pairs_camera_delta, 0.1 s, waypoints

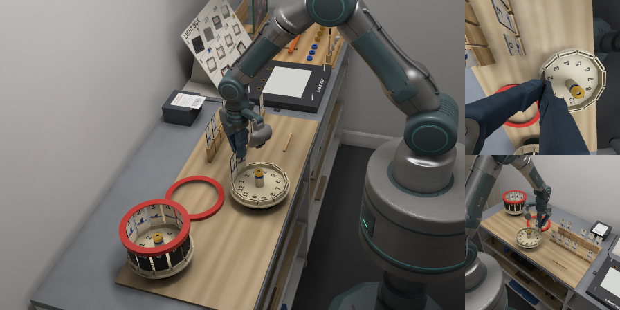R 25 -8 1586, 8 75 65, 65 46 -61, 2. Base. Camera 1175, -7 -75 -65

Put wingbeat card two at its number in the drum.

position x=+0 y=+2 z=+0 rotation rx=-0.5 ry=+0.1 rz=+0.4 grip=+14 | base forward=+0 left=+0 turn_left=+0.0
